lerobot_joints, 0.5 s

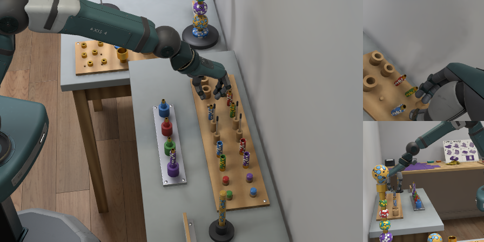R joints -27 19 100 23 0, 578 276 102, 0 0 -100, 89 45 0, 21, tips 15 29 125, 24 65 126, 6 65 125. Torso joints 491. Base. Camera 835 -831 1210, -20 65 -73, 96 27 -2
{"j1.pos": -26.5, "j2.pos": 19.2, "j3.pos": 100.4, "j4.pos": 23.5, "j5.pos": -0.4, "grip.pos": 21, "thumb_x.pos": 15.2, "thumb_y.pos": 29.3, "thumb_z.pos": 124.6, "index_x.pos": 23.6, "index_y.pos": 64.8, "index_z.pos": 125.6, "middle_x.pos": 6.0, "middle_y.pos": 64.8, "middle_z.pos": 125.1, "t1.pos": 491.2, "forward.pos": 0.0, "left.pos": 0.0, "turn_left.pos": 0.0}

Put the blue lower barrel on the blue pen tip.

{"j1.pos": -27.2, "j2.pos": 24.6, "j3.pos": 103.4, "j4.pos": 15.1, "j5.pos": 0.2, "grip.pos": 21, "thumb_x.pos": 15.3, "thumb_y.pos": 29.0, "thumb_z.pos": 124.6, "index_x.pos": 23.6, "index_y.pos": 65.0, "index_z.pos": 125.7, "middle_x.pos": 6.4, "middle_y.pos": 65.2, "middle_z.pos": 125.1, "t1.pos": 491.2, "forward.pos": 0.1, "left.pos": 0.0, "turn_left.pos": 0.0}
